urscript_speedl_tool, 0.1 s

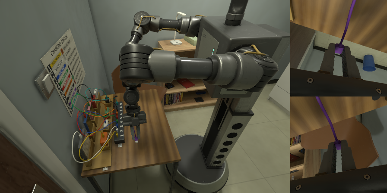R -145 609 915, -10 90 42, -99 -7 -9, 11. L -71 608 430, 4 90 -44, 97 7 22, 15. Base. Camera 728, -3 63 77, 100 4 0

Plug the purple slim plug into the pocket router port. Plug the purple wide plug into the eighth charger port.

speedl(in_tool([-0.036, 0.148, -0.110, -0.20, 0.69, 0.89]), a=5) # right
rq_move(255) # right
speedl(in_tool([0.053, -0.136, -0.171, 0.18, 0.68, -0.86]), a=5) # left
rq_move(255) # left
set_base([0.000, 0.000, 0.00])
